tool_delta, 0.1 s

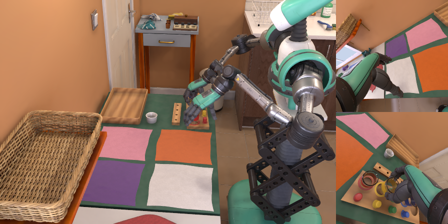R 141 905 1596, 0 100 -1, -100 0 10, 41, tips 15 18 124, 24 73 125, 6 74 125, -10 43 56, -22 42 51. L 133 747 1187, 0 100 0, 98 0 20, 96, tips 15 12 123, 21 -106 124, 4 -106 125, -13 -107 122, -28 -104 102. Base. Camera 1782, 0 52 86, 100 -1 0

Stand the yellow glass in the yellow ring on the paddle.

R500500510500500500485t501519496i499490498m500492498r500500500l500500500 L500500500 B500500500
